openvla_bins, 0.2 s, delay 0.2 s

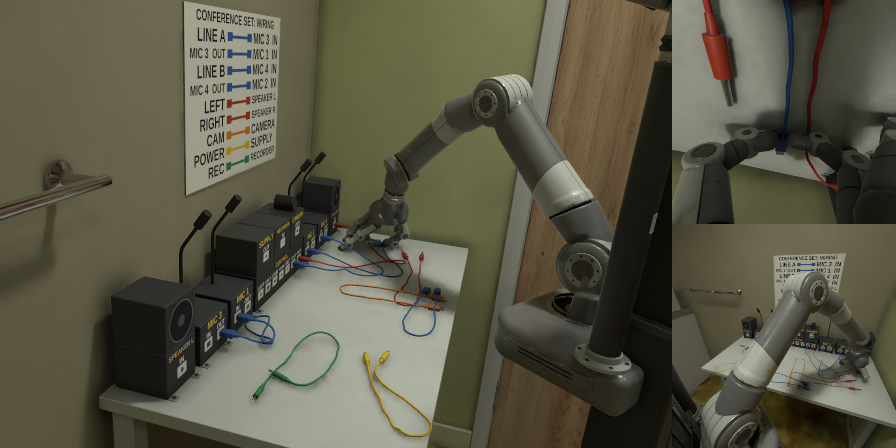R 133 65 1701, -17 78 60, -98 -4 -22, 10, tips 0 -19 157, 30 124 157, 0 14 159, -30 98 175. Camera 574, 7 -95 -30

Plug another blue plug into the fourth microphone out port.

129 121 125 127 120 130 0 128 128 128 128 126 129 128 128 128 128 127 128
